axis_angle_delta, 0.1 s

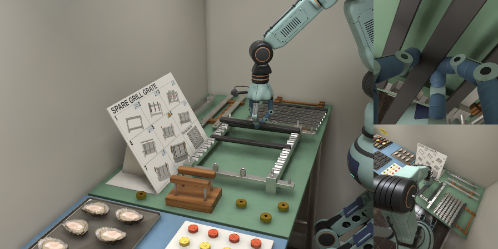R 391 63 107, 0 2 -100, -30 -95 -2, 12, tips 0 -26 146, 7 6 144, -4 6 146. Base. Camera 424 1450 664, 15 -91 -38, -99 -15 -4

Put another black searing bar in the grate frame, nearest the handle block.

position: 2.0 5.1 0.1; rotation: 0.57 -0.43 0.70 0.7; gripper: 1.2; thumb: 0.0 2.5 -1.2; index: -2.1 -1.4 -1.8; middle: 2.5 -1.8 -2.3
base: 0.0 0.0 0.0
